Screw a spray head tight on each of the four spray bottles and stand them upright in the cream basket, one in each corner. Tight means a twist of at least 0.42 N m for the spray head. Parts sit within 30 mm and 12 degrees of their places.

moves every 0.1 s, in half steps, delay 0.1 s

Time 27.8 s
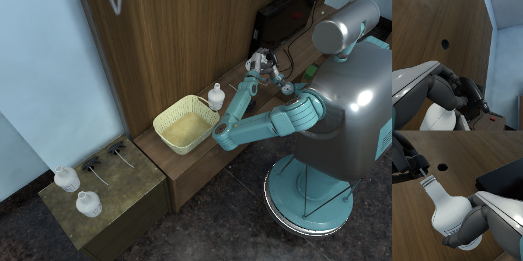C556 R579759536401493515516447583066t515504624i521585625m504586626e688760491 L589732517578523558535560428028t514475624i521433625m504433625e530739407

hold
R500500500 L500500500
Lt503479494i500511497
hold
hold
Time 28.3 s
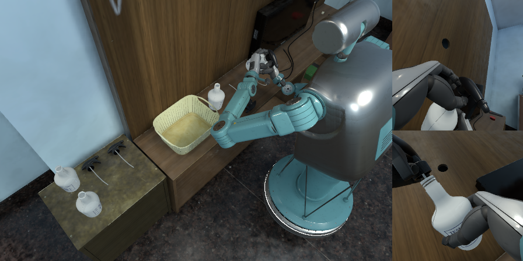C556 R579759535401493515516447583066t515504624i521585625m504586626e688760491 L589733517578523558535560428028t515475624i521433625m504433625e528736408

hold
R499500498
R497500497
hold
hold
hold
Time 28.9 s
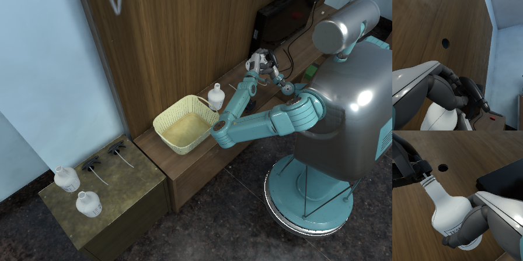C556 R579759535401493515516447583066t515504624i521585625m504586626e688760491 L589733517578523558535560428028t515475624i521433625m504433625e528736408

L498504504502500499500
L497508505504502499500
L497512505
L495512507
L496512508
R500500500502498499500 L496512508
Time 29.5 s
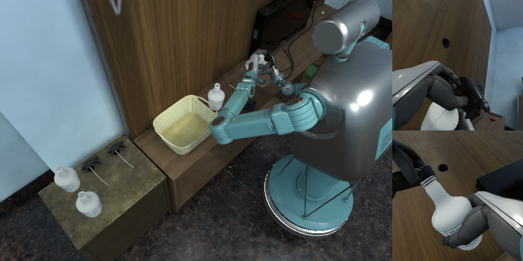C556 R579759535401493515516447583066t515504624i521585625m504586626e688760491 L588735518579522558535561429028t515475624i521433625m504433625e526733411

R500500500505488491500 L497506505498502501500
R500498503507476484500 L497502503498504501500
R500498503509470480500 L498502501498504504500
R498498501511470478500 L500502503498504504500
R498496501512470480500 L501500502498506504500t500479494
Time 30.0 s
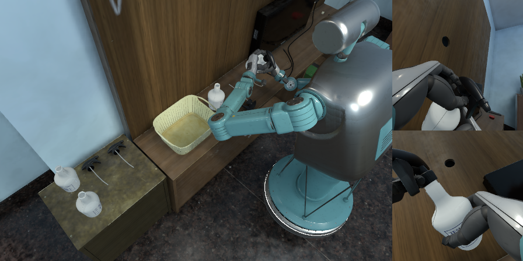C556 R579759535400503500499443582066t515504624i520586625m504586626e693757499 L587737519580523556532561428028t515475624i521433625m504433625e525730413

R498496501511470478500 L500500500498506504500
R498498501511470478500 L498500501497504503500
R498496501511470478500 L498500501497504503500
R498496501511470478500 L501500502498506504500
R497496500509470480500
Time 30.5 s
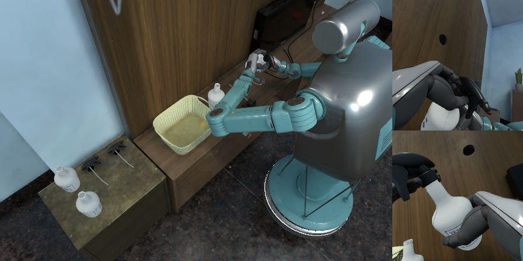C556 R578759534406523474465438571066t515504624i520585625m504586626e698745517 L587737519581527552527561425028t515475624i521433625m504433625e522726415

R498498501509470480500 L501502502497504503500
R498498501511468478500 L498502501498506504500
R498498501511468478500 L498500501498506504500
R497496500511470478500 L501500502497504503500
R497496500511470478500 L501500502497504503500
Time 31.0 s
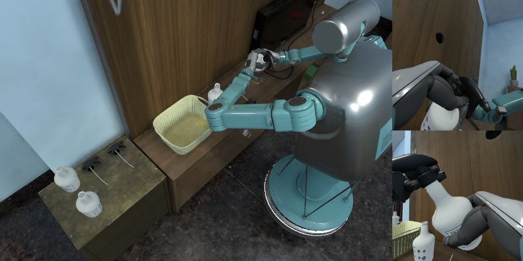C556 R579760533423543453436442550066t514504624i520585625m504586626e695726535 L587737519583530547522561424028t515475624i521433625m504433625e521721418

R497496500511470478500 L501500502498506504500
R496496501509470477500
R497496500509472480500 L500500500500504503500
R498498501505484488500 L500502500
R498498501502494493500t503520500i500488500m500493498 L501502502498502501500
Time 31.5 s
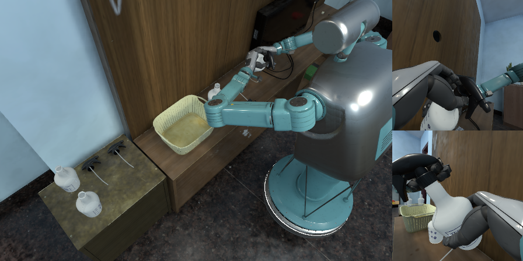C556 R579760533448561440416452525066t514504624i521585625m504586626e684710544 L587737519584533544517560422028t515475624i521433625m504433625e520717420

hold
R499498498500500500500 L500500500
hold
hold
Rt504525499i500485499m500491499 L500500500t501484496i500508498m501507498
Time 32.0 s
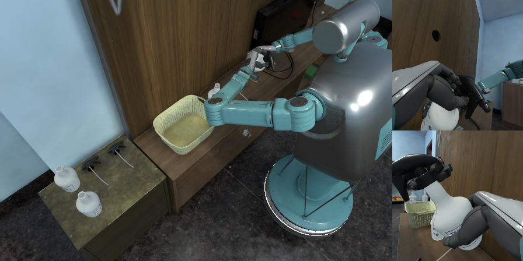C556 R579760533451562439414454522067t514504624i521585625m504586625e683708545 L587737519584534543516560422028t515475624i521433625m504433625e519716420

Rt505537495i500477497m500487498 L497500500t500495499i500503499m500502499
Rt506539495i499476497 Lt500501500i500499500m500499500
Rt505541493i499473496m500484497 L496500498t500501500i500499500
R500502497500506497500m500484497 L474498490500502503500t500501500i500498500m500498500
R503506495499512493500 L449496479498502507500t500502500i500498500m500498500
R505514491498522488500 L440492471496502514500t500505500i500494500m500494500
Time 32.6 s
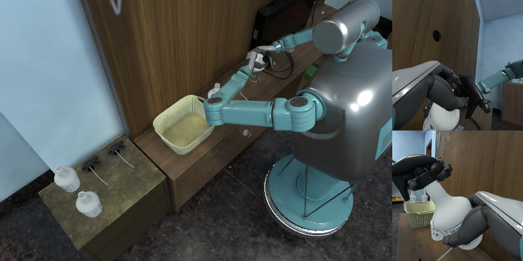C556 R579760533451563440414455523063t516506624i520584625m503584625e683708545 L585737518584534542515560421032t515478624i521431625m504431625e518714419

R507522486497532487500 L445492468494504521500t500507500i500493500m500492500
R510524481497536484500 L450494471493508524500t500505500i500494500
R511524478497534484500 L456496474493508524500
R510522474497534484500 L461498475496508524500
R510520474497534484500 L468500477499508524500
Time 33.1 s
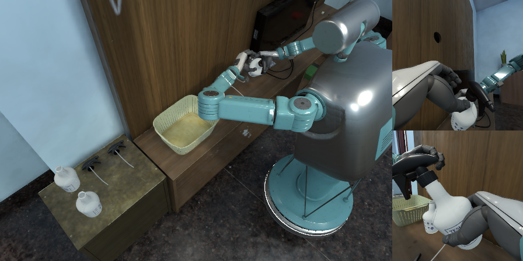C556 R581766529444568453419466547063t516507624i520584625m503584625e693715541 L570736510578551537502557418046t515484624i521423625m504423625e512697413

R510518474497536484500 L474498477496504521500
R508518472497536484500 L477498478491498518500
R507516474499534486500 L479500481483488511500
R504514473498530488500 L485502484477480506500
R503512475498526488500 L490504485473474502500
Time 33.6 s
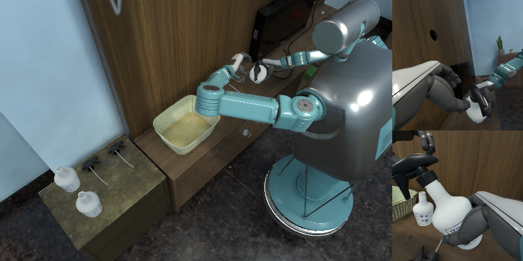C556 R583771522442576469434478572063t516507624i520584625m503584625e699733529 L563736504568566533493551414047t515484624i521423625m504422625e510686408

R502510477498522488500t502539493m501484497 L496504485474472500500
R504506479498520491500 L500506484476470499500
R502508477498520491500 L503506482477470498500
R501510473500522490500 L507508476480470501500
R500510472498524488500 L505508475481466502500t500496500i500502500m500503500
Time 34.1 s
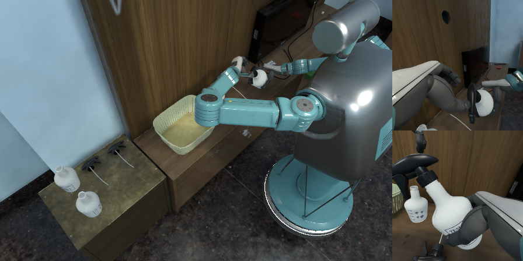C556 R584774516444581480449485585063t516507624i520584625m504584625e695742521 L561738500559573533517529406047t515484624i521423625m504422625e509689398

R500506482 L500504484472452492500t500495500i500504500m500505500
R499502493500506497500 L499500496460436476500
L500500500451428468500t500496500m500501500
L500502500452432470500t501486497i499508499m500504499e505490566
Rt501539493 L500502500469456481500t500498500i500501500m500501500
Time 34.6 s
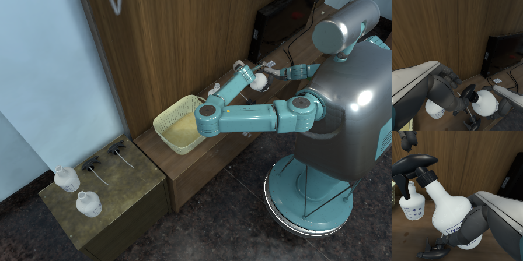C556 R584775513447583486459488590063t516507624i521584625m504584625e691748516 L562739496553576536561495421038t515479624i521426625m504427625e510700399

Lt500503501
Li500497501
hold
L500502503
L504516507499502496500
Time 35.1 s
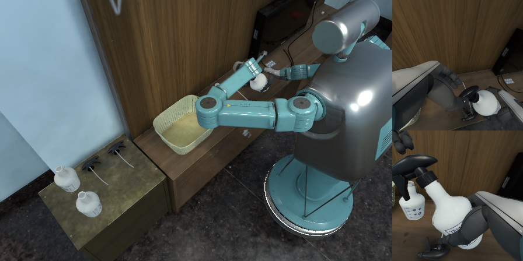C556 R584775513447583486458488590062t515507624i521584625m504584625e691748516 L562739496553577536574479436035t515478625i521427625m504428625e510698405

L510530515498504494500t500495500i500503500m500502500
L515534516t500493500i500505500m500505500
L519530513499502498500t500493500i500505500
L514518507t500494500i500506500m500505500
R500500500498498501500 L505508503503502500500t500495500i500506500m500505500
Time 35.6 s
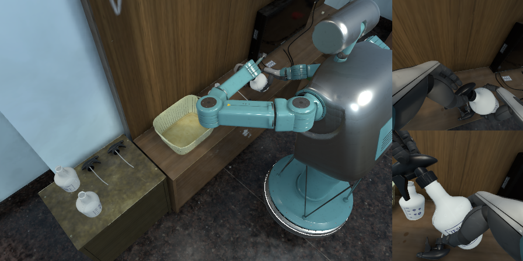C556 R584775513447583486458488590062t515507624i521584625m504584625e691748516 L565745499556576534572476435025t515472625i521432626m504432625e512702409

R500500500496494498500 L500500500518522509500t500495500i500506500
R500500500491490495500 L498500501535546521500t500499499i500501499m500505500e493502457
R498498501488484492500 L498500501547564529500i500500499m500505500
R498500501486482493500 L500500500555574532500m500505500
R500500503485482491500 L500502500559578534500t500490498i500507499m500500499
